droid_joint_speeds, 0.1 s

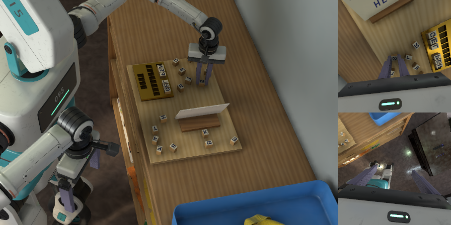R joints 137 50 -100 119 -51 98 -111, 316 -197 310, 0 0 -100, 0 -100 0, 128. L joints 105 77 -120 87 -86 75 -64, 424 516 37, 0 0 -100, -95 -30 0, 21. Torso joints 394. Base. Camera 706 -800 1507, -18 60 -78, 93 37 7

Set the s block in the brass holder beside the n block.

[0.00, 0.01, 0.00, 0.01, 0.00, 0.00, 0.00, 0.00, 0.08, 0.04, 0.06, 0.05, -0.02, 0.13, 0.01, 1.00, 0.000, 0.000, 0.000, 0.00]
